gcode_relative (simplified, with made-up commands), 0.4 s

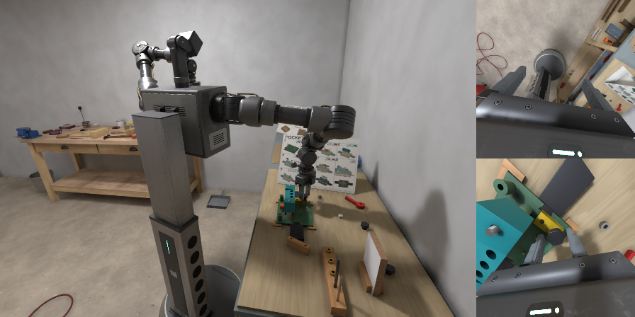R 319 -470 73, 0 0 -100, 97 -24 0, 43. L 359 260 488, 1 0 -100, 57 -82 0, 110. Base. Camera -683 -788 691, 76 54 -37, 56 -83 -5

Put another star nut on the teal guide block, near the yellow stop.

T1 G91 G1 X-0.6 Y0.5 Z0.0 A0.0 B0.0 C-7.4 S0.0
